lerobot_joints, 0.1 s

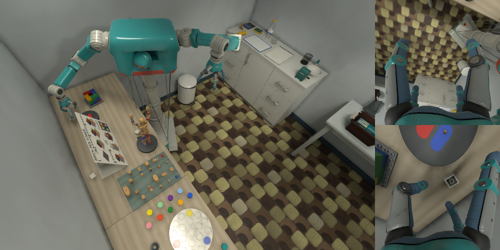R joints -28 41 25 88 49 -81 40, 138 -641 93, 0 1 -100, 36 -93 -1, 53, tips 0 -33 123, 96 0 109, 0 33 123, -96 0 108. L joints 87 74 -51 95 -73 115 -46, 430 351 599, 0 0 -100, -1 -100 0, 126, tips 0 73 123, 73 0 123, 0 -73 123, -73 0 123. Torso joints 645. Base. Camera 1167 39 1321, -52 15 -84, 17 98 7
{"right_j1.pos": -27.7, "right_j2.pos": 40.5, "right_j3.pos": 25.3, "right_j4.pos": 87.6, "right_j5.pos": 49.1, "right_j6.pos": -80.6, "right_j7.pos": 39.8, "right_grip.pos": 42, "right_thumb_x.pos": 0.0, "right_thumb_y.pos": -32.8, "right_thumb_z.pos": 123.3, "right_index_x.pos": 95.8, "right_index_y.pos": 0.0, "right_index_z.pos": 109.0, "right_middle_x.pos": 0.0, "right_middle_y.pos": 33.1, "right_middle_z.pos": 123.2, "right_ring_x.pos": -96.5, "right_ring_y.pos": 0.0, "right_ring_z.pos": 108.2, "left_j1.pos": 86.9, "left_j2.pos": 74.5, "left_j3.pos": -50.8, "left_j4.pos": 94.7, "left_j5.pos": -73.4, "left_j6.pos": 115.1, "left_j7.pos": -45.8, "left_grip.pos": 100, "left_thumb_x.pos": 0.0, "left_thumb_y.pos": 72.7, "left_thumb_z.pos": 123.1, "left_index_x.pos": 72.8, "left_index_y.pos": 0.0, "left_index_z.pos": 123.1, "left_middle_x.pos": 0.0, "left_middle_y.pos": -72.8, "left_middle_z.pos": 123.1, "left_ring_x.pos": -72.8, "left_ring_y.pos": 0.0, "left_ring_z.pos": 123.1, "t1.pos": 644.8, "forward.pos": 0.0, "left.pos": 0.0, "turn_left.pos": 0.0}

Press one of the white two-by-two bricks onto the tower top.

{"right_j1.pos": -20.5, "right_j2.pos": 39.6, "right_j3.pos": 23.7, "right_j4.pos": 78.5, "right_j5.pos": 45.4, "right_j6.pos": -78.3, "right_j7.pos": 44.8, "right_grip.pos": 42, "right_thumb_x.pos": 0.0, "right_thumb_y.pos": -32.9, "right_thumb_z.pos": 123.3, "right_index_x.pos": 96.3, "right_index_y.pos": 0.0, "right_index_z.pos": 108.8, "right_middle_x.pos": 0.0, "right_middle_y.pos": 32.9, "right_middle_z.pos": 123.4, "right_ring_x.pos": -96.7, "right_ring_y.pos": 0.0, "right_ring_z.pos": 107.9, "left_j1.pos": 86.8, "left_j2.pos": 74.6, "left_j3.pos": -50.8, "left_j4.pos": 94.8, "left_j5.pos": -73.3, "left_j6.pos": 115.1, "left_j7.pos": -45.7, "left_grip.pos": 100, "left_thumb_x.pos": 0.0, "left_thumb_y.pos": 72.7, "left_thumb_z.pos": 123.1, "left_index_x.pos": 72.8, "left_index_y.pos": 0.0, "left_index_z.pos": 123.1, "left_middle_x.pos": 0.0, "left_middle_y.pos": -72.8, "left_middle_z.pos": 123.1, "left_ring_x.pos": -72.8, "left_ring_y.pos": 0.0, "left_ring_z.pos": 123.1, "t1.pos": 644.7, "forward.pos": 0.0, "left.pos": 0.0, "turn_left.pos": 0.0}
